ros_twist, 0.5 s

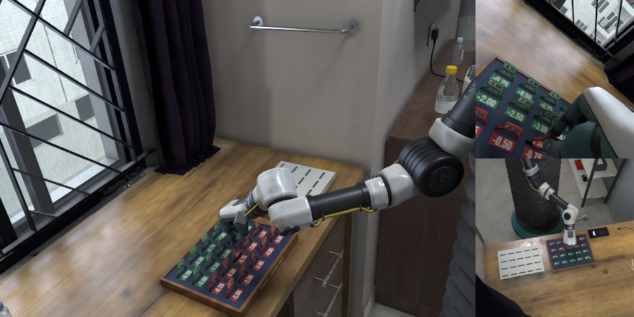R 551 -334 826, 5 -5 -100, 68 -73 7, 0, tips 15 38 125, 17 52 126, 6 44 66, -10 41 59, -22 41 53. Base. Camera 620 498 1531, -10 -86 -50, -98 16 -9

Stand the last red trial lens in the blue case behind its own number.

twist: {linear: {x: 0.004, y: -0.003, z: -0.026}, angular: {x: 0.01, y: 0.03, z: 0.00}}
gripper: {position: 0.000}
thumb: {thumb_x: 0.000, thumb_y: 0.000, thumb_z: 0.000}
index: {index_x: 0.000, index_y: 0.000, index_z: 0.000}
middle: {middle_x: 0.000, middle_y: 0.000, middle_z: 0.000}
ring: {ring_x: 0.000, ring_y: 0.000, ring_z: 0.000}
little: {little_x: 0.000, little_y: 0.000, little_z: 0.000}
cmd_vel: {linear: {x: 0.000, y: 0.000}, angular: {z: 0.000}}
